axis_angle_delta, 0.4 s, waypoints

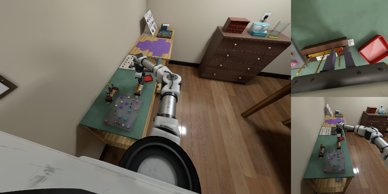R 862 230 59, 0 0 -100, 100 0 0, 23. Base. Camera 243 19 662, 60 16 -79, 25 -97 0

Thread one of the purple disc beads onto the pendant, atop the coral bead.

position: -1.0 0.2 8.5; rotation: 0.36 -0.92 -0.16 0.1
base: 0.0 0.0 0.0
